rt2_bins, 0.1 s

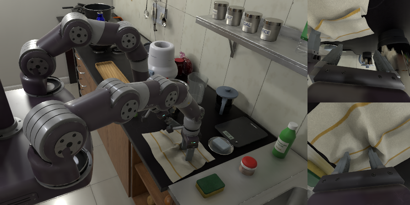R 564 -32 13, 0 0 -100, 30 95 0, 55. L 588 130 82, 71 -7 -70, 22 97 13, 94. Base. Camera 56 -612 789, 40 72 -57, 89 -45 6

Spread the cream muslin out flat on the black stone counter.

0 126 126 137 128 128 128 106 128 128 128 128 128 128 0 128 128 128
